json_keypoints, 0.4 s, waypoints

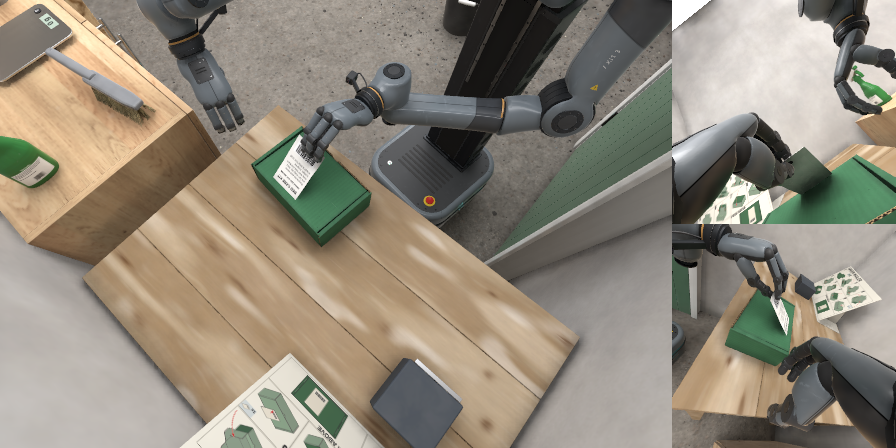R 655 -212 136, -3 -10 -99, 23 97 -10, 44, tips 16 17 123, 26 77 125, 6 77 124, -15 77 121. L 585 -15 146, 82 3 -58, -58 -2 -82, 0, tips 17 -40 123, 24 -53 124, 6 -54 124, -13 -51 120. Base. Camera 783 318 754, -20 -27 -94, -76 65 -2
{"right": {"points": [659.0, -200.9, 255.7, 648.0, -243.3, 139.5, 662.8, -181.5, 133.2], "thumb": [16.4, 16.6, 123.4], "index": [26.3, 77.0, 124.6], "middle": [5.6, 76.9, 124.3], "ring": [-15.3, 76.9, 121.0]}, "left": {"points": [487.2, -18.5, 215.8, 579.3, -14.9, 138.3, 590.9, -14.4, 154.6], "thumb": [17.1, -40.4, 122.7], "index": [24.1, -53.5, 123.7], "middle": [5.6, -53.8, 123.9], "ring": [-12.9, -51.0, 120.2]}, "base": [0.0, 0.0, 0.000]}

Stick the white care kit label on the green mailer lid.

{"right": {"points": [659.1, -201.0, 255.7, 648.2, -242.8, 139.5, 662.8, -182.1, 133.2], "thumb": [16.5, 16.7, 123.4], "index": [26.2, 77.0, 124.6], "ring": [-15.6, 76.9, 121.0]}, "left": {"points": [473.3, -19.5, 193.1, 565.7, -16.1, 115.9, 577.2, -15.6, 132.3], "thumb": [18.0, -46.0, 120.5], "index": [24.2, -49.9, 122.8], "middle": [5.6, -51.1, 122.4], "ring": [-13.4, -51.8, 121.0]}}
